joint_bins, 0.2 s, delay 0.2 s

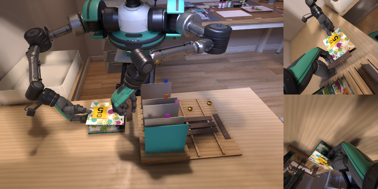R joints 84 61 -87 89 -48 64 -88, 514 -144 55, -14 99 -6, 4 -5 -100, 0, tips 15 41 124, 23 53 125, 6 53 125, -10 43 56, -22 42 51. L joints 104 32 -89 87 102 -71 -27, 540 37 111, -4 23 -97, -15 96 24, 18, tips 14 -31 124, 23 -64 125, 6 -63 125, -11 -43 56, -22 -42 51. Torso joints 173. Base. Camera 990 154 570, -76 -11 -64, -12 99 -3

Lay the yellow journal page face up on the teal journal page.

132 127 126 130 121 128 135 0 128 128 128 128 128 128 128 128 128 128 128 128 128 128 128 128 128 128 128 128 128 128 8 128 128 128 128 128 128 128 128 128 128 128 128 128 128 128 128 128 128 128
